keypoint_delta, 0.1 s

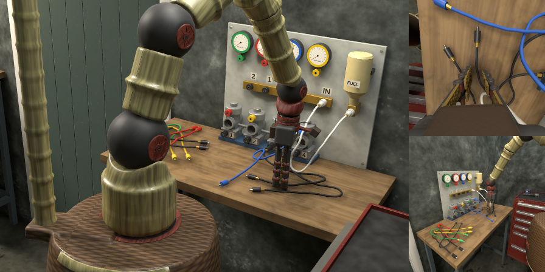R 253 721 1381, -1 100 -1, 35 1 94, 28. Base. Camera 746, 1 39 92, 100 -3 0

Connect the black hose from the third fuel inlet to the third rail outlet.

R500471501499500496502500504 B500500500
